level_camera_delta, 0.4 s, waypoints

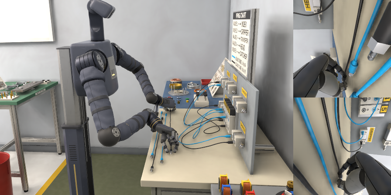R 97 594 1249, 0 64 -77, 99 -8 -7, 7, tips 12 31 124, 15 64 125, 7 43 74, -10 41 65, -22 39 59. L 143 594 1878, 11 64 76, -99 9 7, 7, tips 11 -32 124, 15 -63 125, 6 -44 74, -10 -41 66, -22 -39 60. Base. Camera 604, -1 26 97, 100 3 0

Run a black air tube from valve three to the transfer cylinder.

R501504500500500501493t503507501i501490500m500500500r500500500l500500500 L500506501499500501493t504493501i501507501m500500500r500500499l500500500 B500500500
